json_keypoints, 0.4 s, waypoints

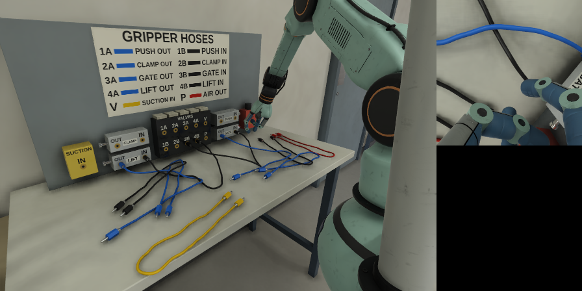R 565 -267 82, 31 5 -95, 95 1 31, 33, tips 0 28 102, 20 11 147, -20 11 147. Base. Camera -104 485 413, 72 -58 -37, -63 -78 -1
{"arm": {"points": [527.8, -273.0, 195.6, 539.9, -267.0, 73.4, 590.6, -266.3, 90.1], "thumb": [0.0, 27.9, 102.0], "index": [20.1, 11.5, 146.7], "middle": [-20.0, 11.5, 146.6]}, "base": [0.0, 0.0, 0.000]}

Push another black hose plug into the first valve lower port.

{"arm": {"points": [546.4, -328.3, 194.4, 561.3, -331.6, 72.5, 609.5, -344.8, 90.3], "index": [19.8, 11.0, 146.5], "middle": [-19.9, 11.4, 146.6]}, "base": [-0.3, 0.4, 0.000]}
